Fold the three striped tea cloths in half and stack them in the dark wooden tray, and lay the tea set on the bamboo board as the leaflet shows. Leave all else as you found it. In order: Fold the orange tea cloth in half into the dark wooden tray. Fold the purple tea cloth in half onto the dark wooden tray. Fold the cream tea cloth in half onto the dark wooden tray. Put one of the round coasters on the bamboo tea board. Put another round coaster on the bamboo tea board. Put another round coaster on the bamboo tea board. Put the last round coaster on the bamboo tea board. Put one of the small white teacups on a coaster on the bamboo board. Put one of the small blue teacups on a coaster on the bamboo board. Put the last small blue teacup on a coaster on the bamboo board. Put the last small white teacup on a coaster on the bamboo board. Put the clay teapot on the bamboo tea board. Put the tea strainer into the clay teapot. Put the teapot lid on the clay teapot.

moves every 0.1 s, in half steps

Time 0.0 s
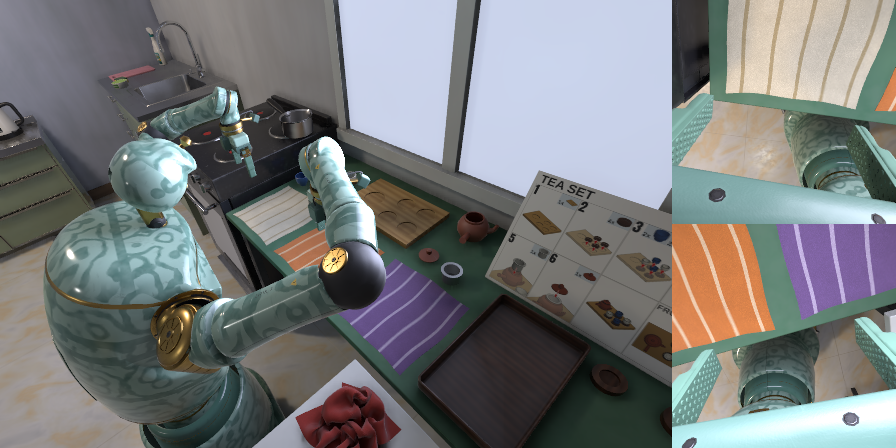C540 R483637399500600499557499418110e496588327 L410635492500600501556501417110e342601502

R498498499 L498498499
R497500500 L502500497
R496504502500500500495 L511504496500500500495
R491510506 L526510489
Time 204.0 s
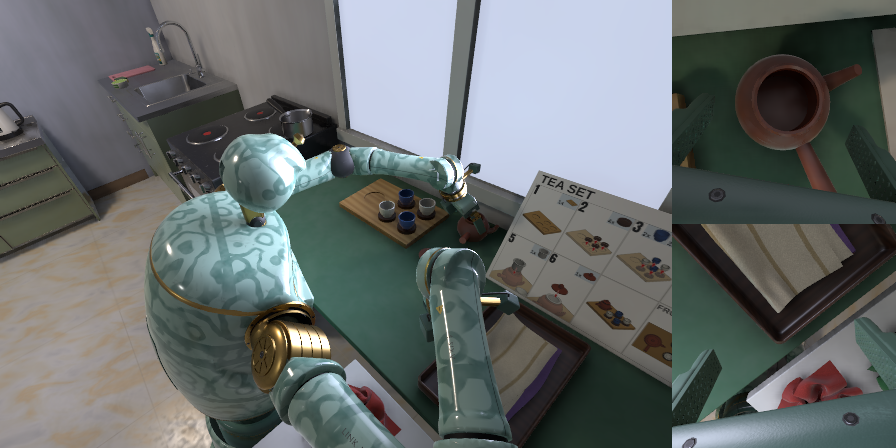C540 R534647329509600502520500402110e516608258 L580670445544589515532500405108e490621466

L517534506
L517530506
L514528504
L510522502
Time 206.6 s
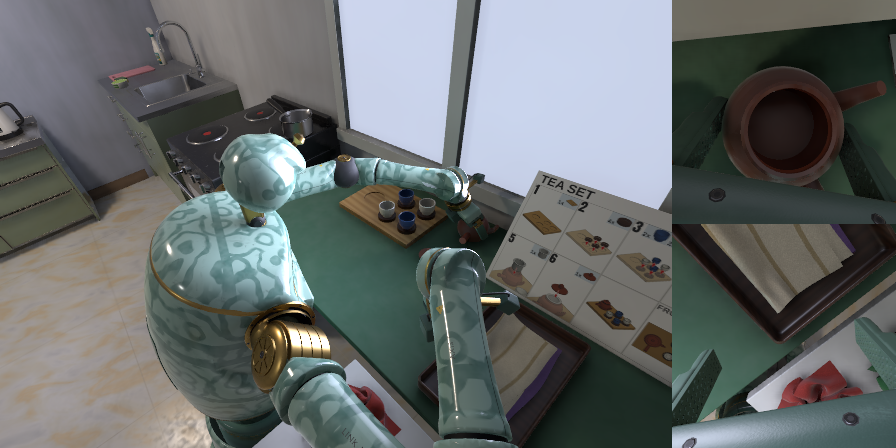C540 R534647329509600502520500402110e516608258 L585679447545588515532500405088e492627461

L496488498
L496476498
L492466498
L487456498
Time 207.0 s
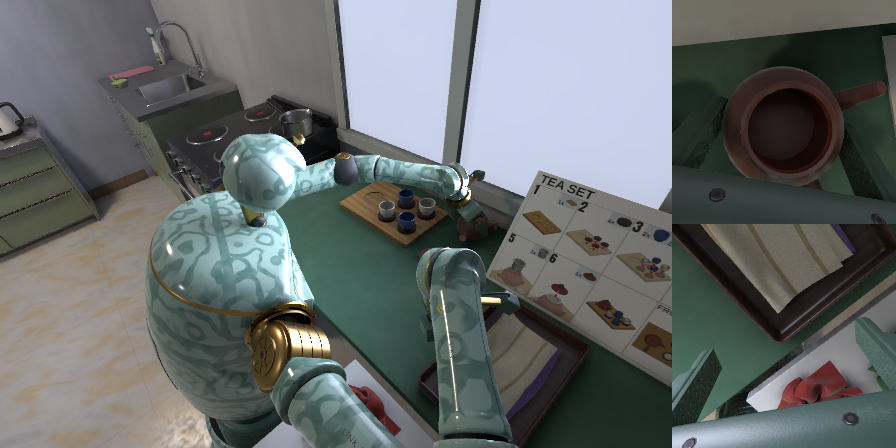C540 R534647329509600502520500402110e516608258 L584675446545588515532500405088e492625462

L483448499
L478444499499502502500
L474444499e488464521
L473454501500502500500e484468524
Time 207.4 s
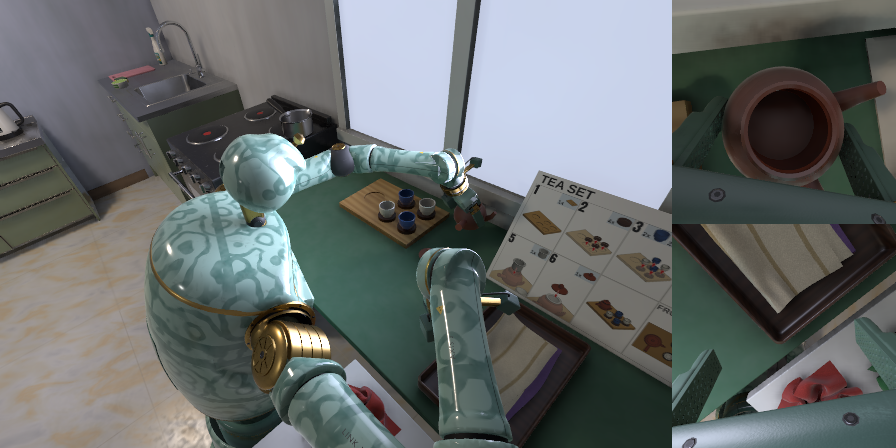C540 R534647329509600502520500402110e516608258 L580664446545588515531500405088e489619466

L471464504500502500500
L464474512500504500500
L459478521500504500500
L453484529499504502500
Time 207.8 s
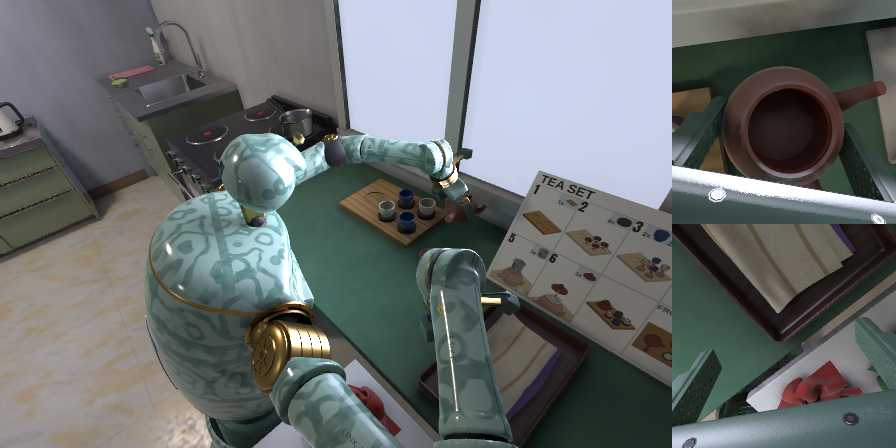C540 R534648329509600502520500402110e516608258 L573658448546588514529500404088e484615474

L451486534499504502500
L450488536500504500500
L452492537500504500500
L454496536499504502500
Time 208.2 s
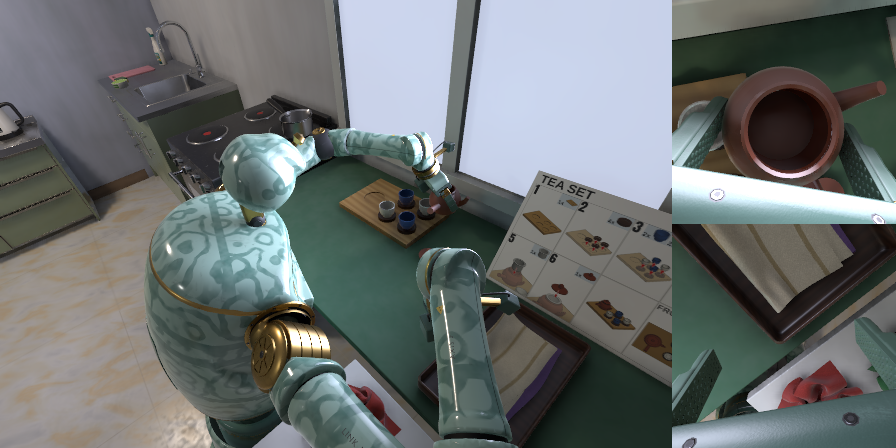C540 R534647329509600502520500402110e516608258 L563656456546588512526500403088e476615484

L455498534499504502500
L457498535500504500500
L459498536500506500500
L458498538
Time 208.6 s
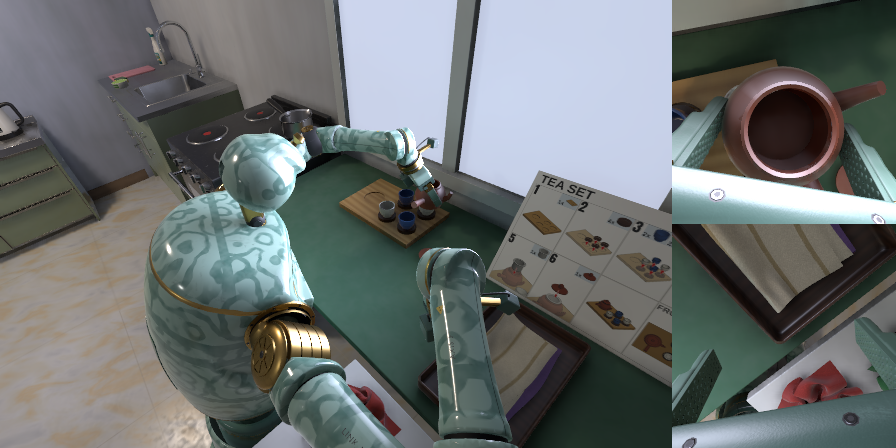C540 R534647329509600502520500402110e516608258 L554656463546588510522500403088e466616492

L458500538500504500500
L458500538500504500500
L458498538500506500500
L459498536
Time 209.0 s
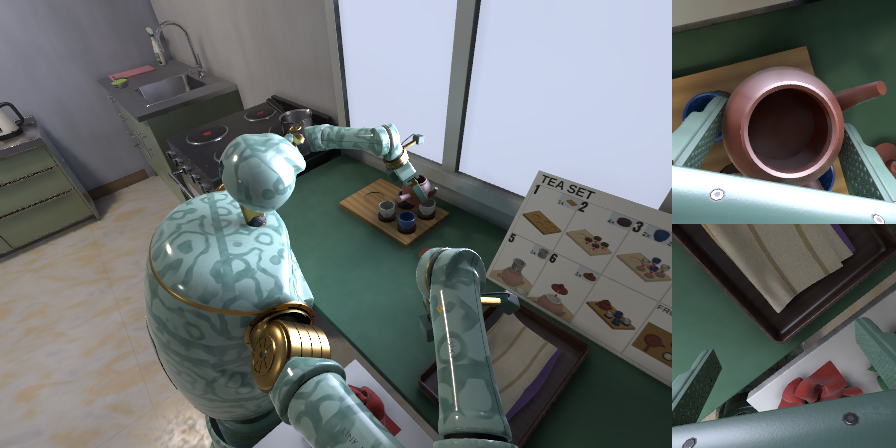C540 R534647329509600502520500402110e516608258 L545656471547588509519500402088e456617499

L458498538499504502500
L460500538499504502500
L461500537500504500500
L461498537500504500500
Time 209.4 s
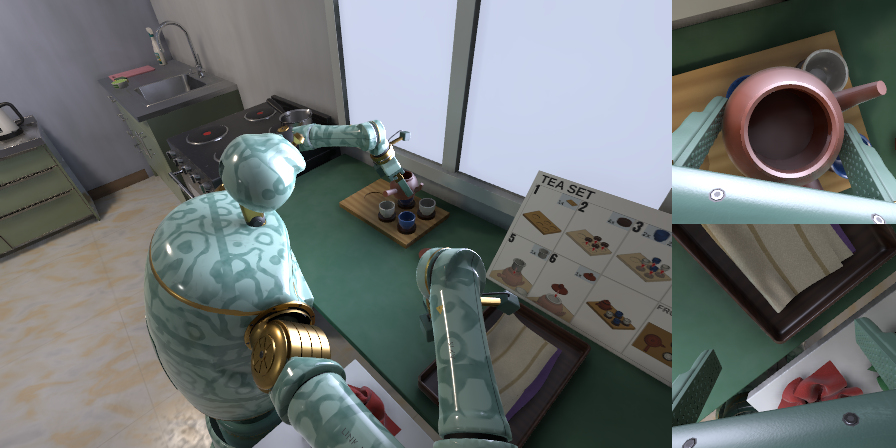C540 R534647329509600502520500402110e516608258 L536657479546588507516500401088e446619503

L460498538500506500500
L460498538
L461500537500504500500
L460502538500504500500
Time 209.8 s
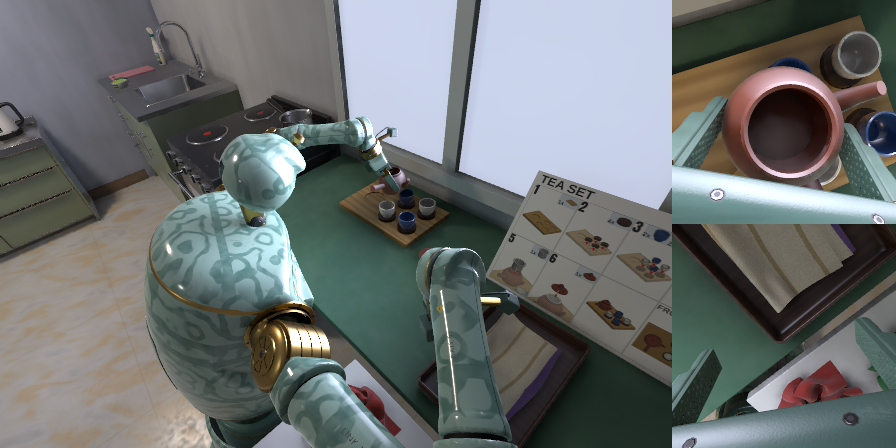C540 R534647329509600502520500402110e516607258 L528657487547588506512500401088e435620506

L459504540500504500500
L456508541500504500500
L456514541500504500500
L463520536500504500500
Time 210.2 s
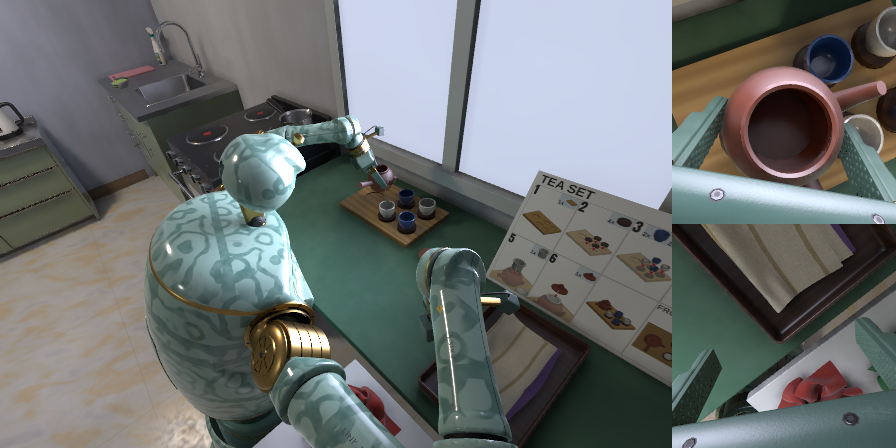C540 R534647329509600502520500402110e516608258 L519659496547588504509500400088e424622508

L468524529500504500500
L481530517
L489534510
L494536504
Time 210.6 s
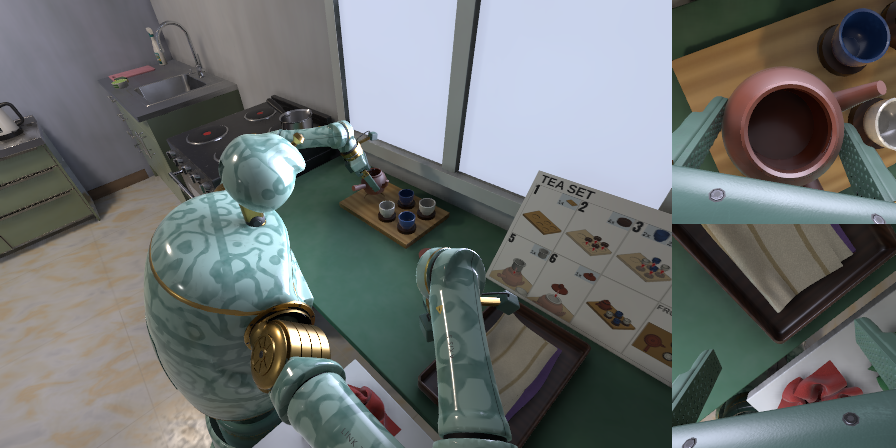C540 R534647329509600502520500402110e516607258 L514665500547588503507500400088e418624508

L495534502
L497526501
L500516500
hold
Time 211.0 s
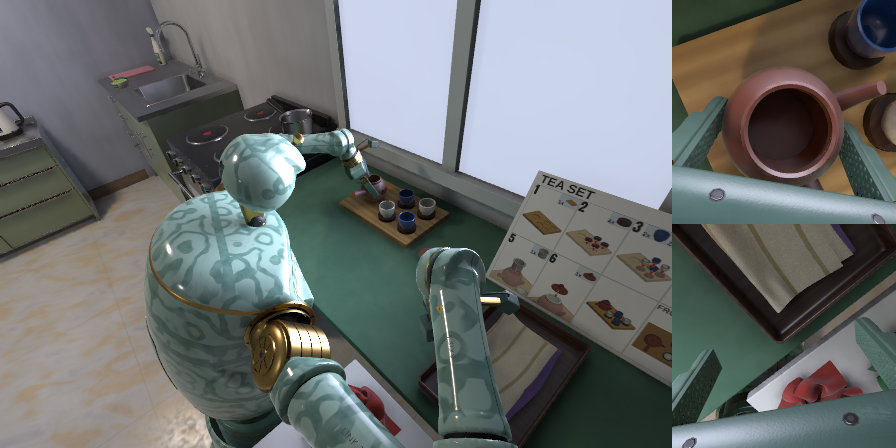C540 R534647329509600502520500402110e516607258 L514672500547588503507500400088e417626508

hold
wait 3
L499498497
hold
hold
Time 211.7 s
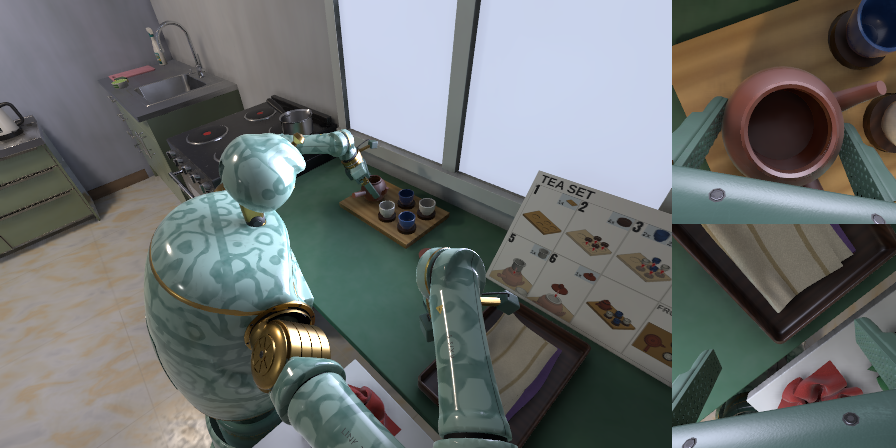C540 R534647329509600502520500402110e516607258 L514672500547588503507500400088e417626508

hold
L500498500
L500500500
L500502500
L497504501
L497504501
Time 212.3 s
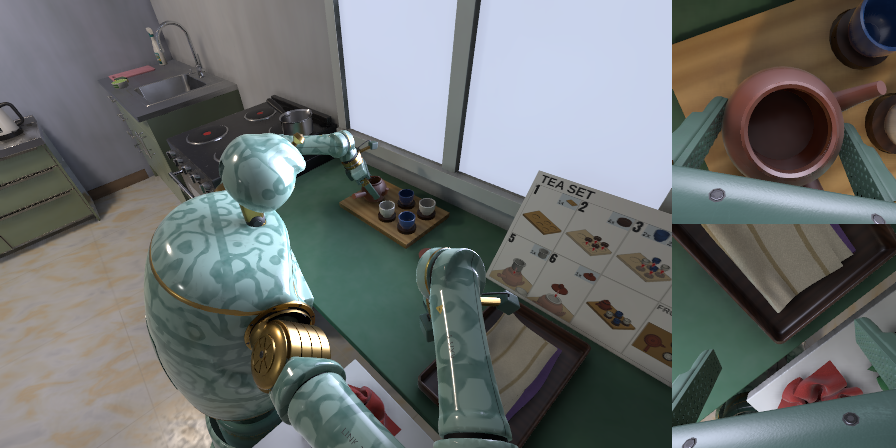C540 R534647329509600502520500402110e516607258 L514673500547588503507500400088e417626508

L498504499
L500502500
L500502500
L498504499
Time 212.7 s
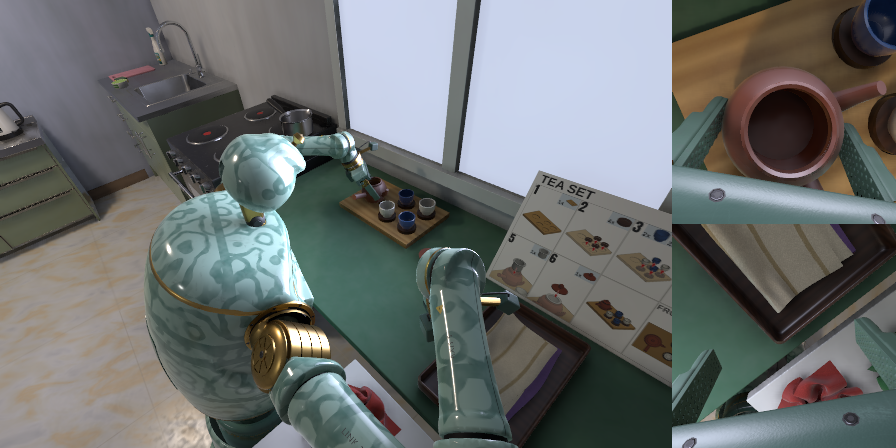C540 R534647329509600502520500402110e516607258 L514674500547588503507500400088e417627508

L498504499
L498504499e497494501
L498504499
L498502499
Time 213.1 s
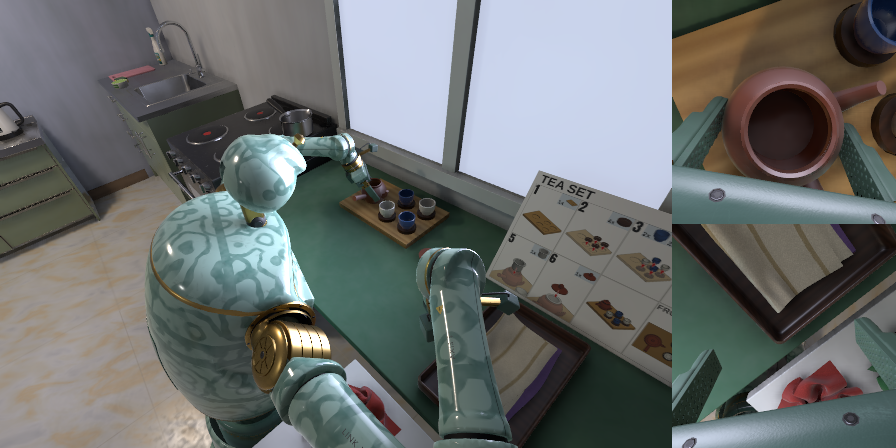C540 R534647329509600502520500402110e516608258 L514675500547588504507500400088e417626508

L498504499
hold
L498498499
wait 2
L500498500
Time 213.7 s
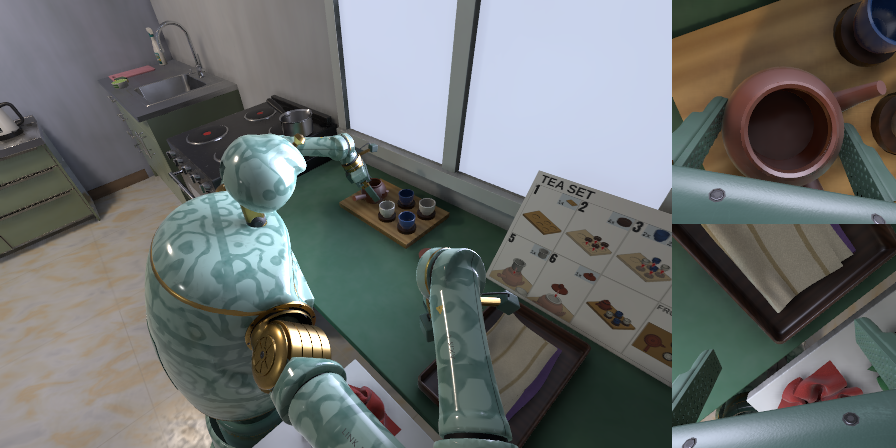C540 R534647329509600502520500402110e516608258 L514675500547588503507500400088e417626508

hold
hold
L501498498500500500522
hold
L498500499
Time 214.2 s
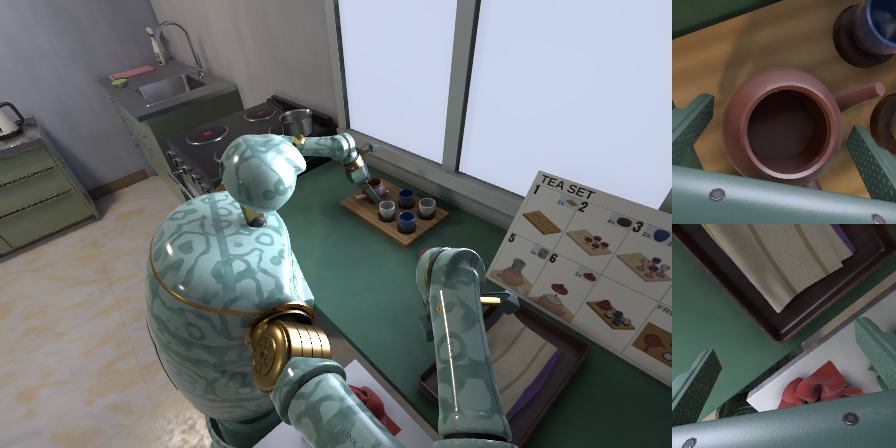C540 R534647329509600502520500402110e516608258 L514675500547588503507500400110e418626508

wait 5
L500498500
hold
hold
hold
L496492498
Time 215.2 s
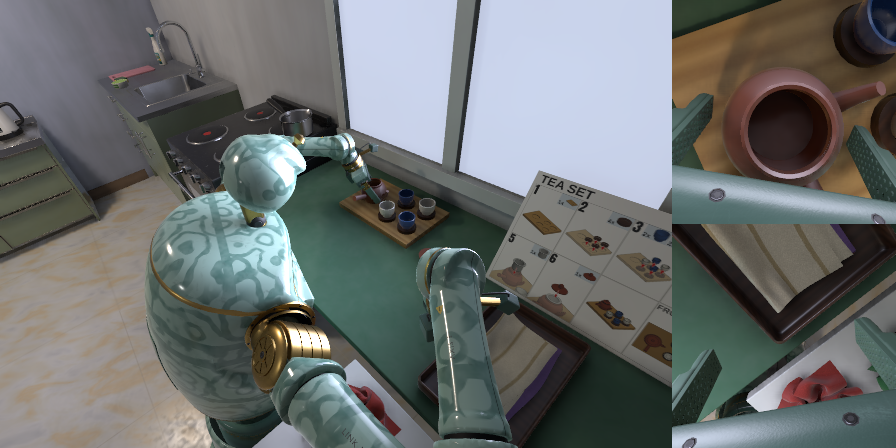C540 R534647329509600502520500402110e516608258 L514675500547588503507500400110e418626508

L490484498
L483470499
L476458500
L470440499
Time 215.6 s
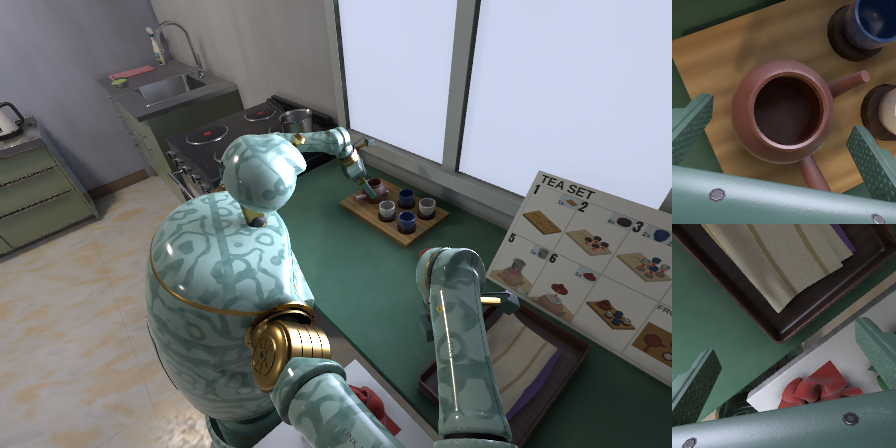C540 R534647329509600502520500402110e516608258 L510668500547588503507500400110e414625508

L464430496500502500496
L466436488
L474452475499502502489
L493468448500504504500
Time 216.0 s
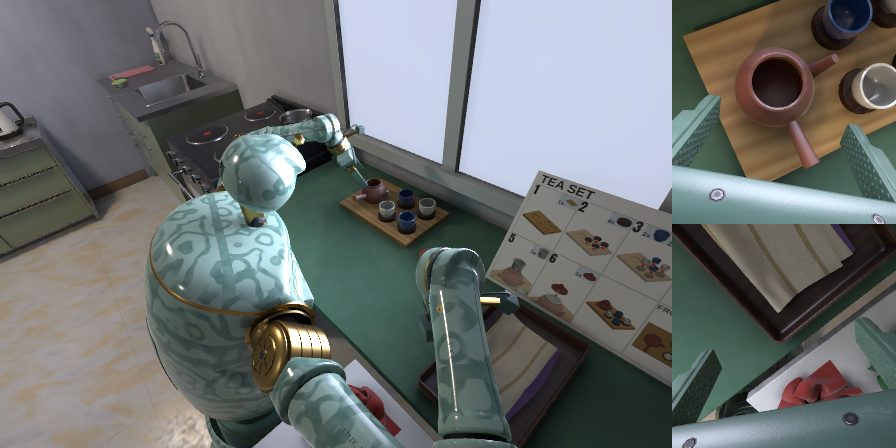C540 R534647329509600502520500402110e516608258 L504656496547588503506500400099e409622507

L512480424499504506493
L527486406499504506500
L535492402499504506496
L539496408500504504500e584478495
